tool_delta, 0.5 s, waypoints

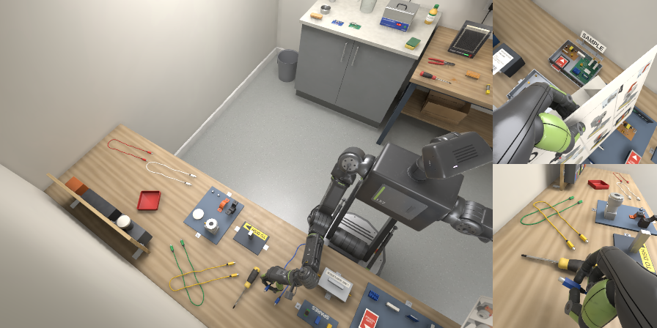R 26 1290 170, -31 88 -36, -76 0 65, 0, tips 18 38 105, 18 60 107, 6 45 63, -10 43 56, -22 41 51. L 754 961 -116, -67 72 20, -30 -50 81, 0, tips 19 -43 121, 24 -57 124, 6 -53 122, -10 -44 57, -22 -42 51. Base. Camera 1364, -5 85 53, 100 5 0

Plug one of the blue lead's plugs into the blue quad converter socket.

R584499368497519500500t505529477i507472477m500500499r500500500l501499500 L500500500500500500500t499456465i495521489m499519488r500500500l501501501 B500500500
